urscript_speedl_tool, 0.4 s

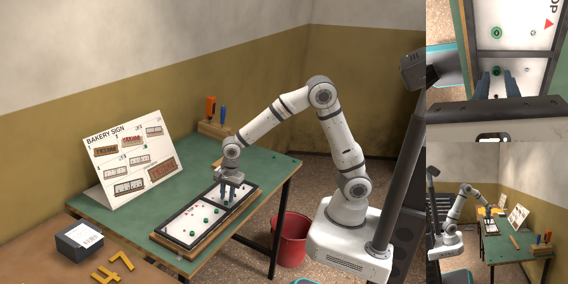R 105 876 1253, -1 100 0, -88 -1 48, 26. Base. Camera 1762, 3 45 89, 100 -6 0

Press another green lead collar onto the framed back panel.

speedl(in_tool([-0.223, -0.004, -0.038, 0.00, 0.00, 0.02]), a=5)
rq_move(186)
set_base([0.000, 0.000, 0.000])
